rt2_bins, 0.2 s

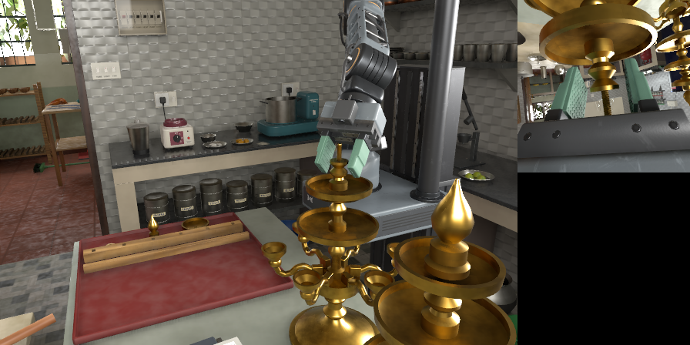R 380 409 337, 54 37 -75, -55 83 1, 46. Base. Camera 727 946 528, -34 -89 -31, -93 37 -3

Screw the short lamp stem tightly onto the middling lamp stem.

0 129 128 126 110 154 130 131 128 128 128
